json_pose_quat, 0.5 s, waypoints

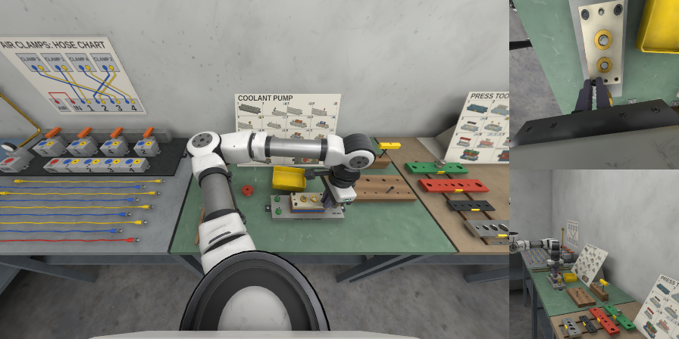R 535 -233 82, 0 0 -100, 99 12 0, 9. Base. Head 0 49. Camera 248 0 570, 66 0 -75, 0 -100 0
{"arm": {"position": [0.535, -0.233, 0.082], "rotation": [0.001, -0.665, -0.747, 0.002], "gripper": 0.009}, "base": [0.000, 0.000, 0.000], "head": [0.001, 0.850]}

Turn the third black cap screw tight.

{"arm": {"position": [0.535, -0.233, 0.080], "rotation": [0.001, -0.703, -0.712, 0.002], "gripper": 0.019}}
